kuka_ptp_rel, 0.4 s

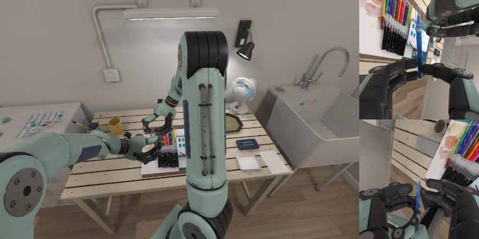R joints -2 18 -49 110 16 73 28, 474 -419 240, 24 52 -82, -35 -74 -57, 27, tips 0 -26 158, 15 24 160, -15 24 160. L joints -56 57 -17 96 61 53 42, 390 -373 220, -24 -72 -64, -26 -59 76, 4, tips 0 16 159, 15 -10 160, -15 -11 159. Torso joints 496. Camera 21 -66 838, 46 -58 -67, -78 -62 0

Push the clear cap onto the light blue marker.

R: PTP_REL {A1 0.27, A2 1.29, A3 0.72, A4 0.94, A5 2.27, A6 -1.89, A7 -0.60}
R: GRIP(27.2)
L: PTP_REL {A1 -0.05, A2 -0.03, A3 0.01, A4 0.06, A5 0.05, A6 -0.06, A7 -0.01}
L: GRIP(0.0)
